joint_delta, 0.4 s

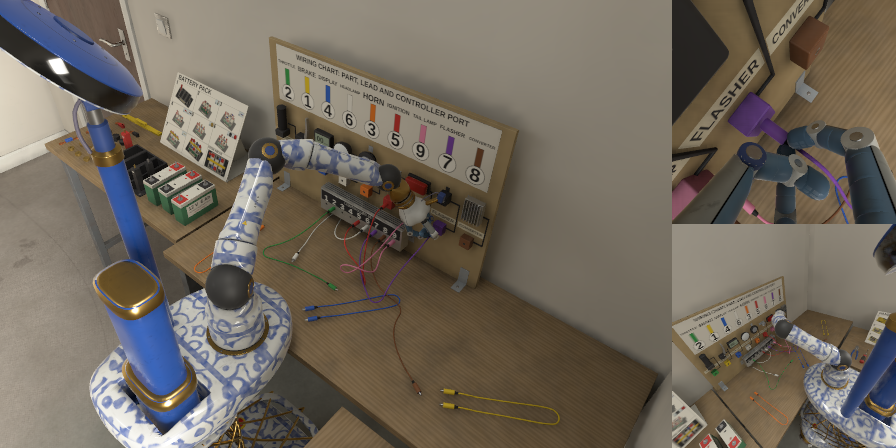R joints -33 56 -70 94 -123 -36 -56, 643 -194 176, 40 -43 -81, -92 -19 -35, 18, tips 0 28 102, 9 7 135, -9 7 135. Torso joints 525. Base. Camera -414 -755 1236, 56 50 -66, 67 -74 1

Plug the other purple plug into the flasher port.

R454470463556488500514503t500454529i510502495m490502496 B501500500
